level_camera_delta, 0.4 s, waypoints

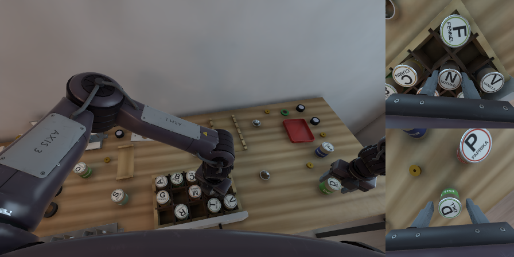R 527 682 219, 0 100 0, 82 0 -57, 66. L 63 674 201, 0 100 -1, 82 0 -57, 45. Base. Head 0 55. Camera 748, 0 82 57, 100 0 0

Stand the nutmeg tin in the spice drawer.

R500500500500500500471 L499501500500500500510 B500500500 E500499
